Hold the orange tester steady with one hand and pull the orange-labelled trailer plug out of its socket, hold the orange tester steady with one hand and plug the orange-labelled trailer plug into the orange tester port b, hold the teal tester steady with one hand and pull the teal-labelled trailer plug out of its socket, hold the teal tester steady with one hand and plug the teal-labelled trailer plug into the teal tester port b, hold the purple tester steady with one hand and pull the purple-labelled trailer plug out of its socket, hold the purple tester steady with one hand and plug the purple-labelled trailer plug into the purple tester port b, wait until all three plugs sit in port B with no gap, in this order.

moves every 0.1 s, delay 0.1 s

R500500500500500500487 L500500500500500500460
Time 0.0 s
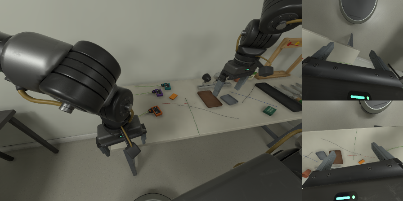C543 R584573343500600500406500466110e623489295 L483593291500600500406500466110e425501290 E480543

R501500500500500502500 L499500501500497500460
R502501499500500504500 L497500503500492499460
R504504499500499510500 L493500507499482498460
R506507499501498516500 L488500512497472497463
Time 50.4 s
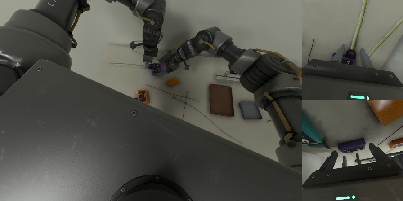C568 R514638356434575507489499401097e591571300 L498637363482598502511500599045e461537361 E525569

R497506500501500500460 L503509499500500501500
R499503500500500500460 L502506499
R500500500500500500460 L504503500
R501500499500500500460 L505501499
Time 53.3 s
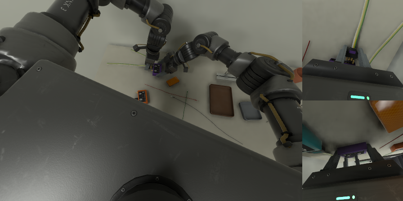C568 R515640356434575507489500401079e592572299 L496641364475597502509500600034e465539361 E525569

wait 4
L500499500
R500500499
hold
hold
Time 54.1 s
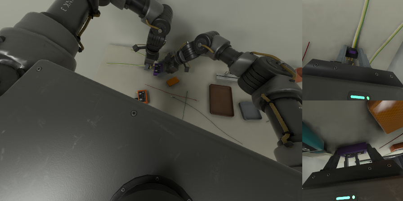C568 R515640356434575507489500401079e592572299 L496641364475597502509500600034e465539361 E525569

R500500500
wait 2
R497500500500501500500 L496500498500500498500
R494500500 L493499494499501496500
R494499500 L493499487499501496500
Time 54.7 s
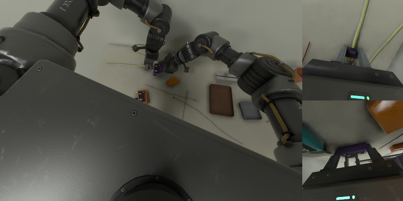C568 R514640356434575508488500401079e591572299 L494641363477597502509500600034e461538362 E525569

L495499482
L498500479
R501500500 L501500481500500500500
L504500487
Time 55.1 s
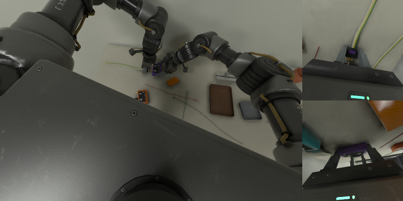C568 R514640357434575508488500401079e591572300 L494641355479598502510500600034e459539362 E525569

L506500493
L509500497
L511500498
L512500498500500499500
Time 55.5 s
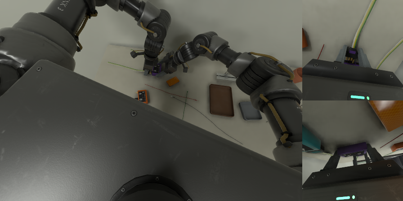C568 R514640356434575508488500401079e591572299 L497641354479598502510500600034e463539361 E525569

R499499500 L512500498
L509500499
L507500499500500498500
L506499499
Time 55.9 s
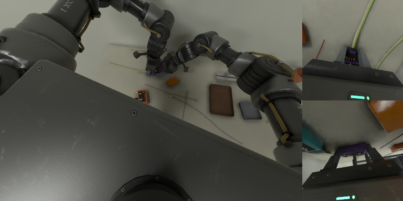C568 R515640357435575508488500401079e591572300 L499641353479598501509501600034e464540361 E525569

hold
R494500500 L505499499
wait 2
R492503500 L510500498500500497500
R490505500 L514500498500499495500
R489506500 L515500497500499495500
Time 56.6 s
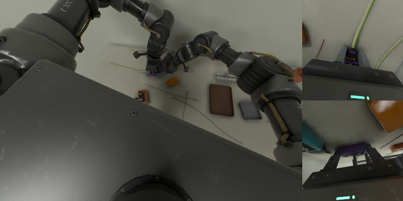C568 R514640357434575508489500401079e591572300 L500641353480598502509500600034e464540361 E525569

R489506500 L515500498499499495500
R488505500 L516500498
R487505500 L517500498499500494500
R486505500 L517500498
